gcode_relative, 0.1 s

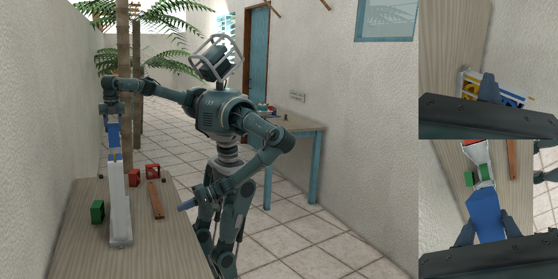R 566 -30 489, 0 -1 -100, -98 21 0, 48. L 403 345 225, 91 -24 -34, 33 -10 94, 0. Base. Camera 880 1500 865, -45 -85 -27, -88 47 0

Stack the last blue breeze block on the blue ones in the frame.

T1 G91 G1 X0.2 Y0.6 Z-9.4 A0.3 B0.0 C0.0 S37.9
